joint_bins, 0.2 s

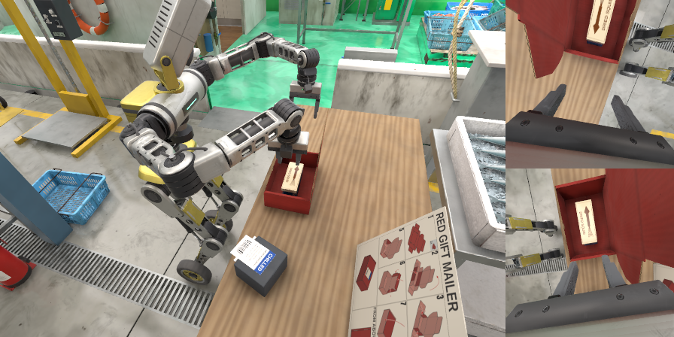R joints 105 36 -91 87 -69 86 -40, 484 -113 237, 0 26 -97, 100 4 1, 44. L joints 104 44 -93 91 -75 91 -43, 481 194 213, 0 -12 -99, -100 1 0, 84. Torso joints 375. Base. Camera 590 -731 811, -25 67 -70, 96 29 -6

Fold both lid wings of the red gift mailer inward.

125 124 132 78 133 142 92 103 133 145 135 114 135 140 102 195 128 128 128 128
